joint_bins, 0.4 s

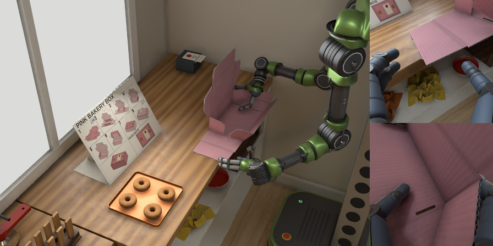R joints 10 7 79 51 -101 -15, 561 -112 33, 57 69 -45, 82 -41 40, 73, tips 0 -43 145, 12 48 146, -12 46 147. L joints 49 -14 95 56 -105 -22, 424 299 23, 88 -33 -35, -45 -83 -34, 98, tips 0 58 146, 12 -57 147, -12 -58 147. Torso joints 627. Base. Camera -68 1776 1414, 34 -71 -61, -90 -44 0

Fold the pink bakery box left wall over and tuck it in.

128 128 128 128 128 128 155 128 128 128 128 128 128 128 128 128 119 145 90 159 157 112 181 128 127 127 128 128 127 128 129 127 128 128 128 128
